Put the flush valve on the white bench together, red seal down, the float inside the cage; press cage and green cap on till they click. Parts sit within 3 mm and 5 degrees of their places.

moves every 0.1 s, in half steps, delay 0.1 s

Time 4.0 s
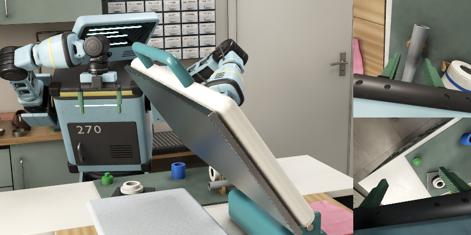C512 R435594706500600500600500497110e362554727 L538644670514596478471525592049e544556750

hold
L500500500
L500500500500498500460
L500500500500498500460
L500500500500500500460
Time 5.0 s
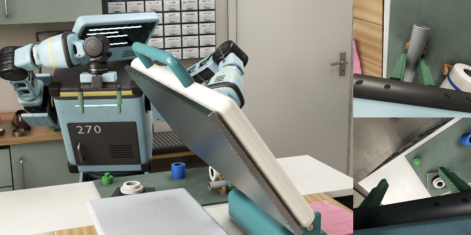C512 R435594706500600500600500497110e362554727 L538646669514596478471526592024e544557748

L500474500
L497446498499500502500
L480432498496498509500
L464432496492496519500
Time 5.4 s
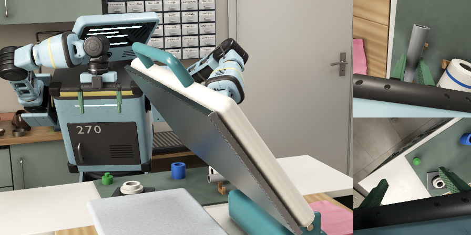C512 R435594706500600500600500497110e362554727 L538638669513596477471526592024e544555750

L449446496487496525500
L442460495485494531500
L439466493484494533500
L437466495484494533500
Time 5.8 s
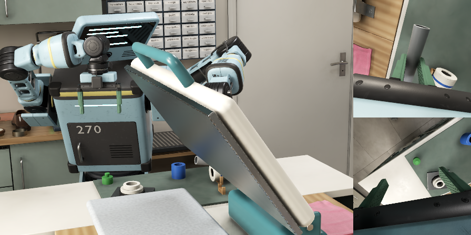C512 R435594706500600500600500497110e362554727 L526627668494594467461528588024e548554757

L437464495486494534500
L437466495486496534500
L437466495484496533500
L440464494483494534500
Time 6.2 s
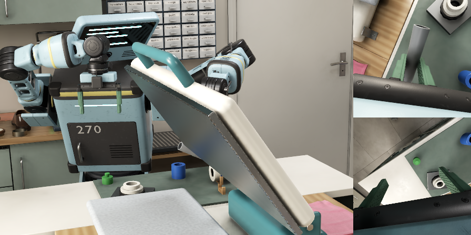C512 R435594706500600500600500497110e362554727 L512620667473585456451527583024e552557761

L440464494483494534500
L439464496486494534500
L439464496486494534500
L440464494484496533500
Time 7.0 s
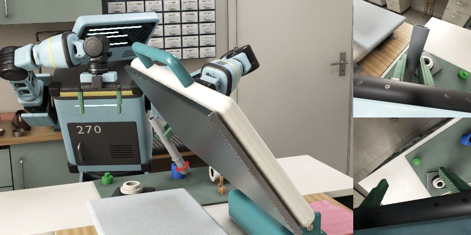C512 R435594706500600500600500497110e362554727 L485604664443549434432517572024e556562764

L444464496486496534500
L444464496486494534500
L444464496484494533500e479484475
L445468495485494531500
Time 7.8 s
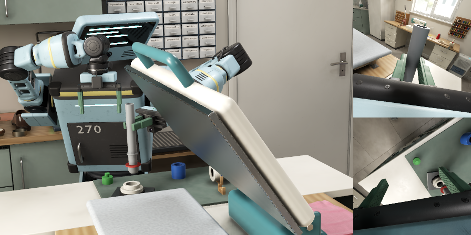C512 R435594706500600500600500497110e362554727 L463595660435509424424500565024e548559752

L494522491e500522483
hold
hold
hold
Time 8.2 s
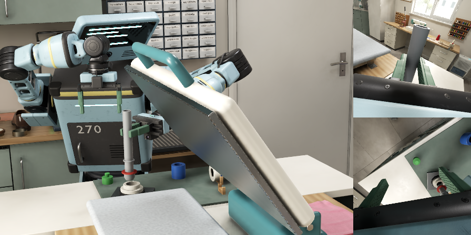C512 R435594706500600500600500497110e362554727 L460599658435507424424500565024e547564747

L505506503
L509510504
L508514503499500502500
L502518501
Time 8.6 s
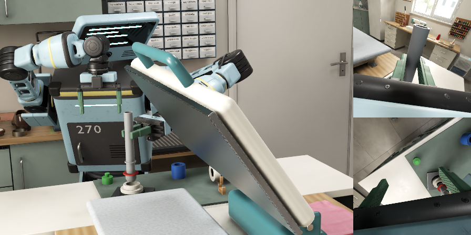C512 R435594706500600500600500497110e362554727 L462601659435507424424500565024e548565748

L500520500
L500522500
L500520500
L499520502
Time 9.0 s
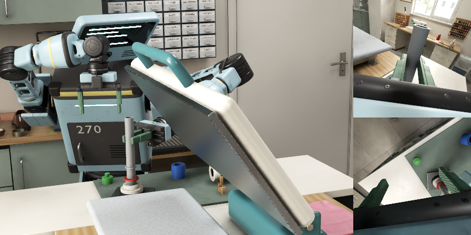C512 R435594706500600500600500497110e362554727 L462606659435506424424501565024e549568747

L499512502
L499508502
hold
hold
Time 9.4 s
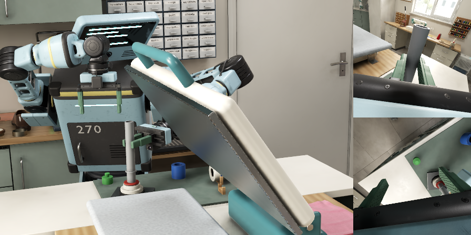C512 R435594705500600500600500497110e362554727 L462608659435506424424501565024e549569745

hold
L499502502502500501525
hold
hold
hold
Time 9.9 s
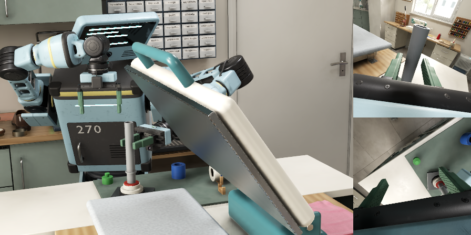C512 R435594706500600500600500497110e362554727 L461608659435506424424500565041e549569745

hold
hold
hold
hold
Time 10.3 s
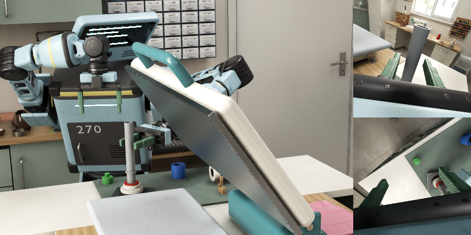C512 R435594706500600500600500497110e362554727 L461608659435506424424500565049e549569745

R514510500506510495495 L517492517
R529520504513520489488 L533486536501500498503
R539526504515524486500 L548488547505502493500
R542528503515526486494 L554494548508504489505
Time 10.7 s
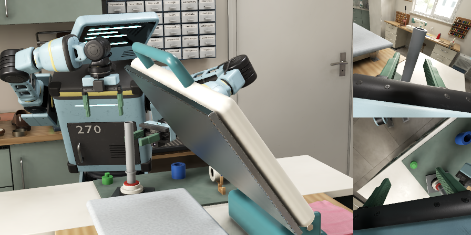C512 R438597706504600505599496489098e363556725 L465607663435506424424500565052e553570751

R544530504518528486500 L551504539511508481500
R545532503519530484493 L546514528516510474506
R543530501517530483500 L545520520518510471500
R543530501517528483494 L543522516519510470505
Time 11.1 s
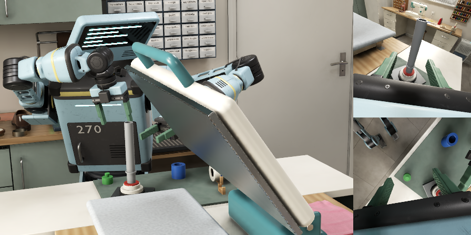C512 R449604707519597516592488464085e366562722 L478608673434525430428505569063e561571766

R543528501516528484500 L543522516518510471500
R543528501516528484495 L544522517518510471506
R545528503517528483500e500528490 L546522518519510470500
R543528501519528484500e504526491 L544522517519508470504
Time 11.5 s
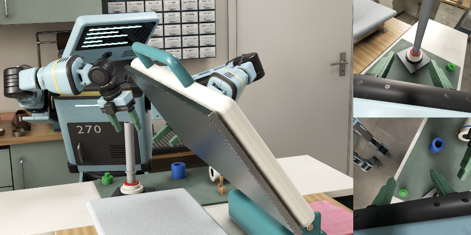C512 R459610707535591522580483443074e367569720 L488613676437549440435510576074e563570772

R542528500519528484500 L543522519518508471500
R544528500517530483500 L546520518518510471503
R544528500516530484500 L549520518519510470500
R543528499516528484500 L546520518519510470500
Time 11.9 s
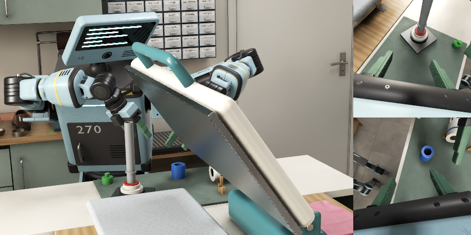C512 R468617707551582525563483424074e367576717 L498617681446570453443512581081e562566775

R544528497517528483500 L546520518518510471500
R544528497519530484500 L548520519518508471500
R543526499518528486500 L548518519518508471500
R543526499516528484500 L548518519520510472500
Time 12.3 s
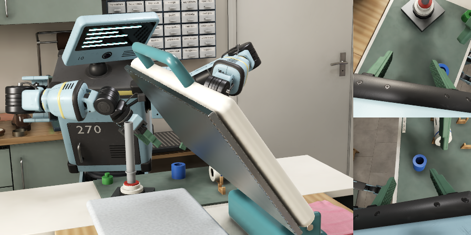C512 R478623707566572522543488411074e368583716 L509622685461586467452511587081e559560774

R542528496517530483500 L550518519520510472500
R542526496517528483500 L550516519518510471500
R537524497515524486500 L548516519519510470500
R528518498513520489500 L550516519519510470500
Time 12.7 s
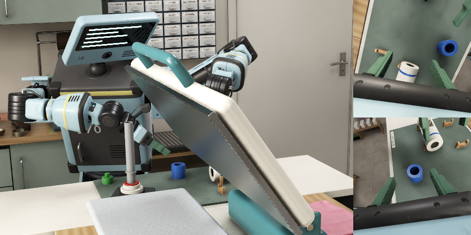C512 R488629706578561516522497403074e370589715 L520625690479596483461508592081e555555771

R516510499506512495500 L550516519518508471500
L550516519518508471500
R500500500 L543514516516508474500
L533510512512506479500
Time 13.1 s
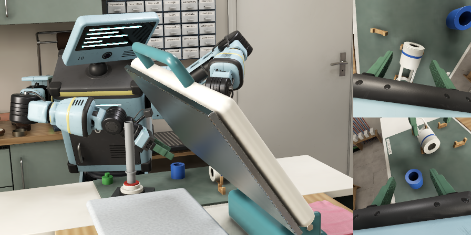C512 R491631706581558512515500401074e371590715 L531629694500600498468502595081e550550766

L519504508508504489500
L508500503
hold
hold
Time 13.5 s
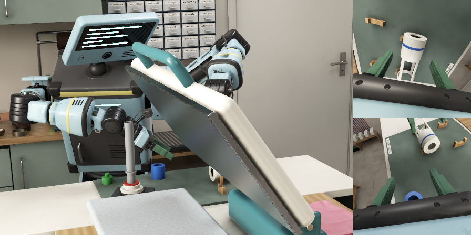C512 R491631706581558512515500401074e371590715 L534629695507600502470500595081e548549764

hold
R487500498500492500500
R472500495500484500500
R459500493500478500500
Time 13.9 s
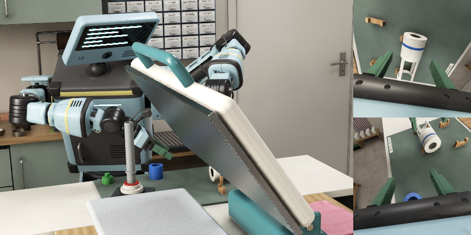C512 R489631706580558515519500402074e370591715 L534629695507600502470500595081e548549764

R453500493500474500500 L498500499
R450500494501472498500e480528498
R453498493501472498500
R460500494500476500500
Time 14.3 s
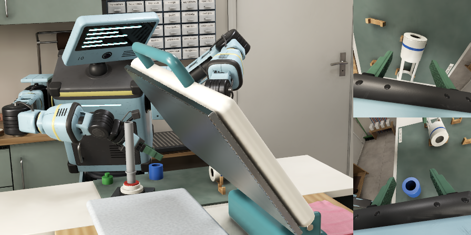C512 R478631704576557531538500407074e365599714 L534629695507600502470500595081e548549764

R471500496500482500500
R487500498
hold
R500502500
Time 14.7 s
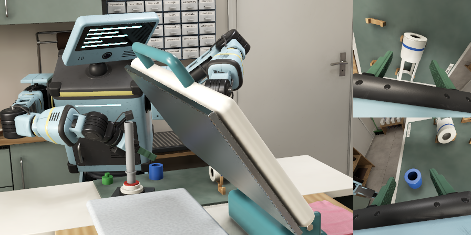C512 R473631703572557539547500412074e363601714 L534629695507600502470500595081e548549764

hold
R500504500
R505520503
R510540507
R513550509
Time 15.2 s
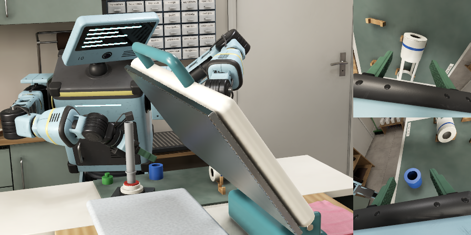C512 R473633704572557539547500412074e364602715 L534629695507600502470500595081e548549764

R516552512
R519544511
R521536512
R522528514
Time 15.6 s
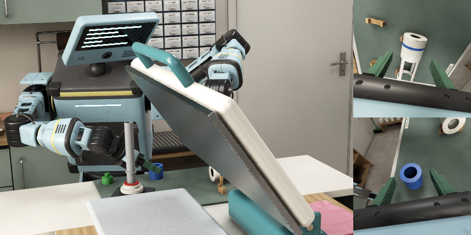C512 R476643706572557539547500412074e366609715 L534629695507600502470500595081e548549764

R521524512
R512514504
R504506501
hold
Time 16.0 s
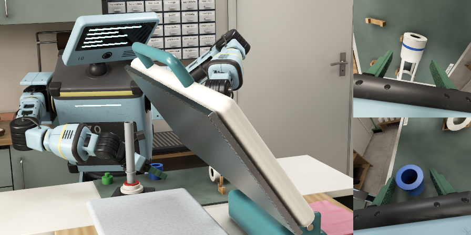C512 R481649708572557539547500412074e370611716 L534629695507600502470500595081e548549764

R499500502500500500460
R500500500500500500460
R500500500500500500460
R500500500500500500460
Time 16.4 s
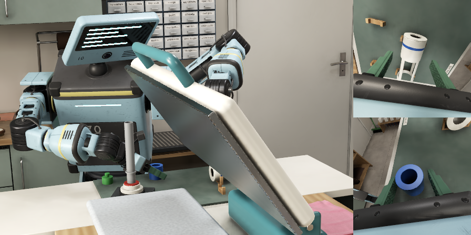C512 R481649708572557539547500412058e370612716 L534629695507600502470500595081e548549764

R500500500500500500460
R500500500500500500490
R500500500500500500490
R500500500500500500490
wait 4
R500476500
R498450499
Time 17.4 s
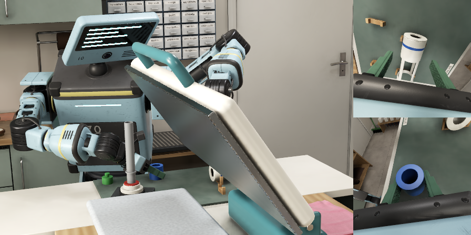C512 R481649708572557539547500412046e370612716 L534629695507600502470500595081e548549764

R491432491499504502500
R485422480500508500500
R476418468500510500500e474446496
R469416458500514500500e468444497
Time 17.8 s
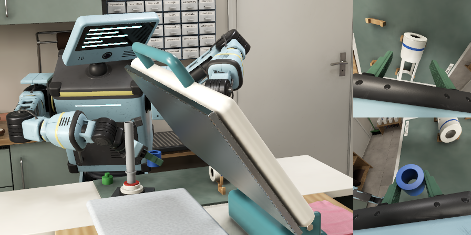C512 R479635706573557536545500410046e367604715 L534629695507600502470500595081e548549764

R467416457500516500500e466448500
R465416456500516500500e469450502
R465418456500518500500
R465420453500520500500
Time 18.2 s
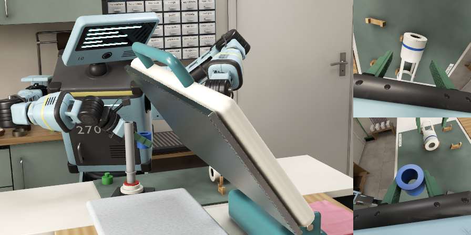C512 R472616697577558527534500406046e360591715 L534629695507600502470500595081e548549764

R464422450500522500500
R461424448500524500500
R459426444500526500500
R458432443500528500500
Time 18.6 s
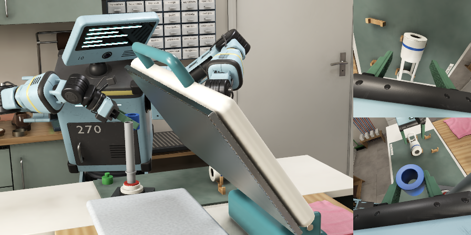C512 R464599685581558514517500402046e354581716 L534629695507600502470500595081e548549764

R456446444500532500500
R456458444500534500500
R462476450500534497500e470466515
R468494455498534499500
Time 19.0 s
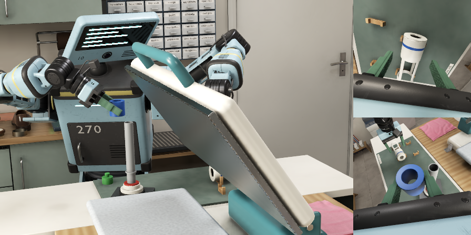C512 R455587674582558497497500400046e348573719 L534629695507600502470500595081e548549764

R476506465500528500500
R484512478500520500500
R491510489500510500500
hold
